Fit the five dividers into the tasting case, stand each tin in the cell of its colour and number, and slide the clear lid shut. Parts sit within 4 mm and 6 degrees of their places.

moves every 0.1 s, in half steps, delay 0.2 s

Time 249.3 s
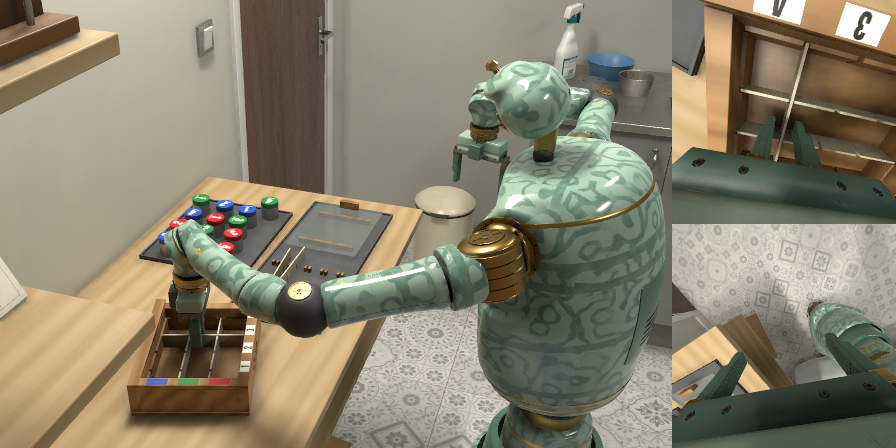C529 R588709681500600500581500441110e659663696 L433735561500600502501502400026e488682512

L500470500
L502444501
L510424513499492502500
L520422529499484502489
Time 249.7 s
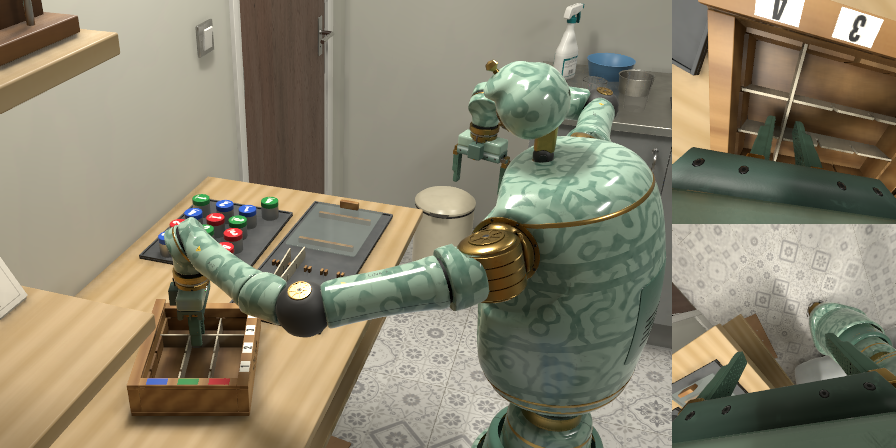C529 R588709681500600500581500441110e659663696 L433732561500600502501502400026e487681511

L535454555500470500500
L548492577500458500500
L555510587498454499500
L556512589500452497500
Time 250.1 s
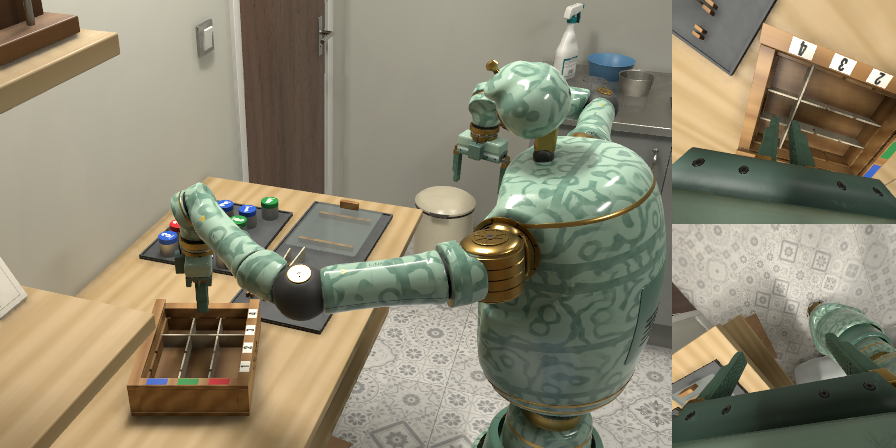C529 R588709681500600500581500441110e659663696 L438718568499600502514502401015e486674513

L556510589501452498500
L556510589500452500500
L556512589500452500500e504488561
L556512589500452500500
